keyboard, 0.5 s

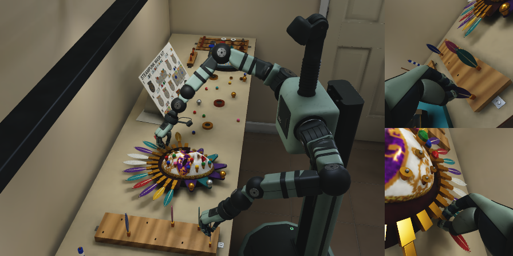R -145 1189 1491, 0 100 1, -80 1 -59, 4, tips 13 28 105, 19 46 105, 7 45 105, -8 37 47. L 45 1126 948, -1 100 0, 99 1 -17, 0, tips 13 -33 104, 18 -44 105, 4 -43 105, -10 -39 102. Base. Camera 1249, -1 59 81, 100 1 0

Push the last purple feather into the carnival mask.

R> r15 z4 thumb 0 -16 4 index 1 5 1 middle 2 9 4 L> d3 r57 w15
